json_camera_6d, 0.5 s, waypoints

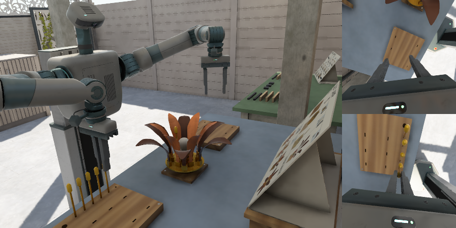R -222 173 854, 6 94 34, -83 -14 54, 13. L 210 -109 1225, 6 94 34, -100 3 8, 73. Base. Camera 578, -5 -94 -34
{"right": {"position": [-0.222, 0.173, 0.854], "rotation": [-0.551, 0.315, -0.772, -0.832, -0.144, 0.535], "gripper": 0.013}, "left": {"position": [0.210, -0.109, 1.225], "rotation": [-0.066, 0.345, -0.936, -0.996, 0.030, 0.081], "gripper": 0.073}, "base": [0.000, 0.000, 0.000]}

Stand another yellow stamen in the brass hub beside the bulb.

{"right": {"position": [-0.224, 0.140, 0.842], "rotation": [-0.548, 0.316, -0.774, -0.835, -0.143, 0.532], "gripper": 0.000}, "left": {"position": [0.211, -0.109, 1.225], "rotation": [-0.066, 0.345, -0.936, -0.996, 0.030, 0.081], "gripper": 0.073}, "base": [0.000, 0.000, 0.000]}
